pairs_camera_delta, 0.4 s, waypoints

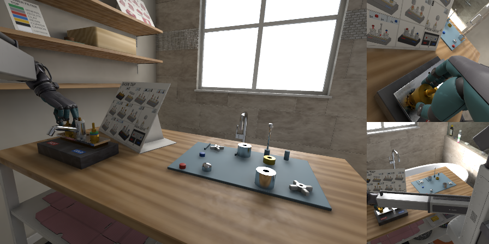R -446 14 691, -3 97 23, 99 5 -10, 30, tips 15 24 122, 24 69 123, 5 68 123, -8 28 65, -17 31 57. Base. Camera 273, 3 -97 -22

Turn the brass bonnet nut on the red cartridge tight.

position x=-1 y=-1 z=+1 rotation rx=+0.6 ry=-22.2 rz=-5.3 grip=+3 thumb thumb_x=+0 thumb_y=-1 thumb_z=-1 index index_x=+0 index_y=+1 index_z=+0 middle middle_x=-1 middle_y=+2 middle_z=-1 ring ring_x=+0 ring_y=+0 ring_z=-1 little little_x=+1 little_y=+0 little_z=+0 | base forward=+0 left=+0 turn_left=+0.0
